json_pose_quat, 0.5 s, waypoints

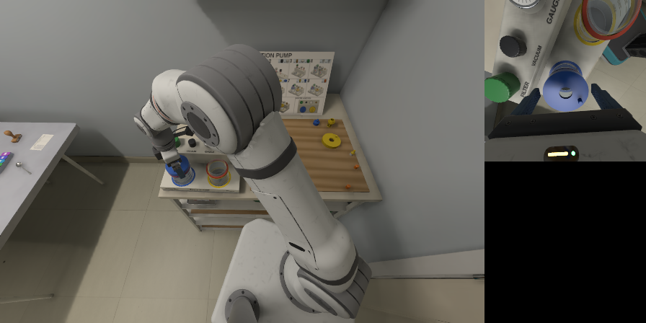R 245 530 131, 0 -1 -100, -65 -76 1, 102. Base. Head 20 57. Camera -11 175 717, 51 19 -84, 35 -94 0
{"arm": {"position": [0.245, 0.530, 0.131], "rotation": [0.004, 0.937, -0.348, -0.001], "gripper": 0.102}, "base": [0.000, 0.000, 0.000], "head": [0.352, 1.002]}

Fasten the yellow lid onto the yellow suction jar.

{"arm": {"position": [0.275, 0.491, 0.176], "rotation": [0.003, 0.963, -0.269, 0.000]}}
